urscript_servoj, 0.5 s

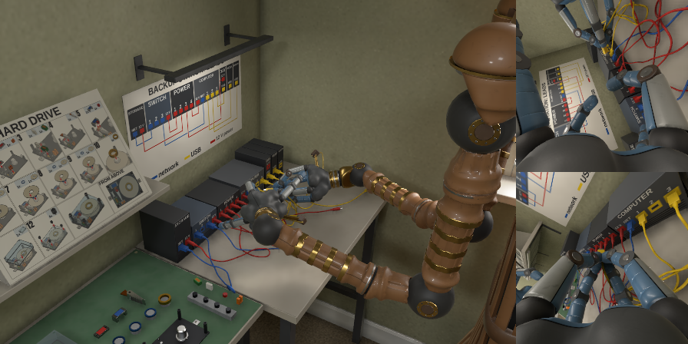R joints 80 -30 -56 107 50 -56 107, 697 -83 119, 86 45 -24, -28 3 -96, 0, tips 0 -10 178, 10 0 178, 1 10 178, -11 0 179. L joints 14 -2 -5 108 66 -71 -34, 664 82 180, 54 -79 -28, -57 -10 -82, 30, tips 0 24 163, 146 -1 157, 0 -25 163, -146 0 158. Torso joints 455. Base. Camera -12 1209 1011, 45 -74 -49, -85 -52 0
servoj([1.3936, -0.5243, -0.9726, 1.8623, 0.8694, -0.9708, 1.8637]) # right
rq_move(255) # right
set_thumb([0.000, -0.010, 0.178]) # right
set_index([0.010, 0.000, 0.178]) # right
set_middle([0.001, 0.010, 0.178]) # right
set_ring([-0.011, 0.000, 0.179]) # right
servoj([0.2389, -0.0364, -0.0890, 1.8929, 1.1444, -1.2417, -0.5948]) # left
rq_move(216) # left
set_thumb([0.000, 0.024, 0.163]) # left
set_index([0.146, -0.001, 0.157]) # left
set_middle([0.000, -0.025, 0.163]) # left
set_ring([-0.146, 0.000, 0.158]) # left
set_torso([0.455])
set_base([0.000, 0.000, 0.0000])

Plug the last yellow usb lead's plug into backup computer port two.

servoj([1.3314, -0.4795, -1.0031, 1.8145, 0.7165, -0.5832, 1.5041]) # right
set_thumb([0.000, 0.006, 0.168]) # right
set_index([-0.015, 0.000, 0.160]) # right
set_middle([0.000, -0.016, 0.160]) # right
set_ring([0.016, 0.000, 0.160]) # right
servoj([0.2273, -0.0212, -0.1029, 2.0638, 0.8699, -1.3216, 0.3382]) # left
set_thumb([0.000, 0.024, 0.162]) # left
set_middle([0.000, -0.026, 0.163]) # left
